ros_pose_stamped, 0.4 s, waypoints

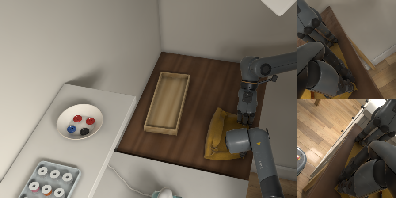R 344 -163 17, 0 0 -100, -2 100 0, 0, tips 17 37 125, 24 51 125, 6 50 126, -13 47 121. L 341 -12 17, 0 -1 -100, -2 100 -1, 0, tips 15 -41 124, 24 -52 125, 6 -52 125, -13 -48 121. Base. Camera 289 951 1275, 27 -65 -71, -95 -31 -8
right_pose: {position: {x: 0.3443, y: -0.1633, z: 0.0173}, orientation: {x: 0.012, y: -1.000, z: -0.001, w: 0.002}}
right_gripper: {position: 0.0000}
right_thumb: {thumb_x: 0.0169, thumb_y: 0.0371, thumb_z: 0.1247}
right_index: {index_x: 0.0238, index_y: 0.0513, index_z: 0.1250}
right_middle: {middle_x: 0.0056, middle_y: 0.0499, middle_z: 0.1256}
right_ring: {ring_x: -0.0126, ring_y: 0.0472, ring_z: 0.1211}
left_pose: {position: {x: 0.3409, y: -0.0124, z: 0.0170}, orientation: {x: 0.008, y: -1.000, z: 0.004, w: 0.002}}
left_gripper: {position: 0.0000}
left_thumb: {thumb_x: 0.0152, thumb_y: -0.0407, thumb_z: 0.1243}
left_index: {index_x: 0.0239, index_y: -0.0522, index_z: 0.1255}
left_middle: {middle_x: 0.0056, middle_y: -0.0523, middle_z: 0.1252}
left_ring: {ring_x: -0.0126, ring_y: -0.0479, ring_z: 0.1208}
base: {forward: 0.0000, left: 0.0000, turn_left: 0.000}

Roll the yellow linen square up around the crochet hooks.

right_pose: {position: {x: 0.3487, y: -0.1640, z: 0.0213}, orientation: {x: 0.011, y: -1.000, z: 0.000, w: 0.000}}
right_thumb: {thumb_x: 0.0229, thumb_y: 0.0807, thumb_z: 0.1005}
right_index: {index_x: 0.0218, index_y: 0.0261, index_z: 0.1121}
right_middle: {middle_x: 0.0056, middle_y: 0.0348, middle_z: 0.1175}
right_ring: {ring_x: -0.0130, ring_y: 0.0470, ring_z: 0.1211}
left_pose: {position: {x: 0.3453, y: -0.0131, z: 0.0210}, orientation: {x: 0.008, y: -1.000, z: 0.005, w: 0.003}}
left_thumb: {thumb_x: 0.0238, thumb_y: -0.0832, thumb_z: 0.0998}
left_index: {index_x: 0.0220, index_y: -0.0248, index_z: 0.1116}
left_middle: {middle_x: 0.0056, middle_y: -0.0380, middle_z: 0.1175}
left_ring: {ring_x: -0.0122, ring_y: -0.0481, ring_z: 0.1205}
base: {forward: 0.0001, left: 0.0000, turn_left: 0.000}
